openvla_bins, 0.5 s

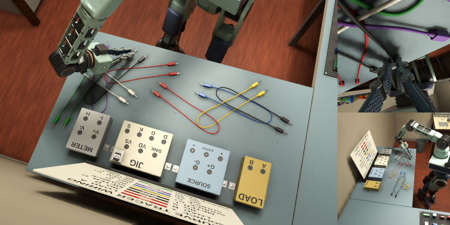R -159 -230 1068, 61 -27 74, -62 -75 24, 11. Base. Camera 1772, -1 -30 -95

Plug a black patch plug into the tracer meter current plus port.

121 124 76 112 115 127 0 128 128 128
